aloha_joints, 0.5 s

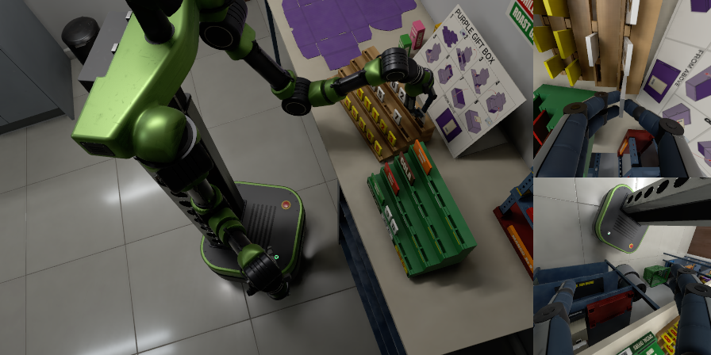R joints 42 -12 135 4 -110 -162, 279 -346 925, -17 46 -87, -52 71 48, 126, tips 0 -75 146, 12 74 147, -12 74 147. L joints 0 23 105 -12 -82 -145, 664 221 1017, 22 -19 -96, 83 55 8, 1, tips 0 9 144, 12 -9 146, -12 -9 146. Torso joints 634. Base. Camera 497 -622 2210, -22 41 -89, 97 19 -15
[0.008, 0.403, 1.829, -0.209, -1.436, -2.525, 0.01, 0.000, 0.009, 0.144, 0.012, -0.009, 0.146, -0.012, -0.009, 0.146, 0.732, -0.213, 2.352, 0.065, -1.918, -2.826, 1.00, 0.000, -0.075, 0.146, 0.012, 0.074, 0.147, -0.012, 0.074, 0.147, 0.634, 0.000, 0.000, 0.000]

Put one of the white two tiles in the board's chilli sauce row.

[-0.122, 0.495, 2.031, -0.256, -1.748, -2.517, 0.00, 0.000, -0.003, 0.139, 0.012, 0.001, 0.142, -0.012, 0.001, 0.142, 0.733, -0.214, 2.352, 0.065, -1.917, -2.827, 1.00, 0.000, -0.075, 0.146, 0.012, 0.074, 0.147, -0.012, 0.074, 0.147, 0.634, 0.000, 0.000, 0.000]
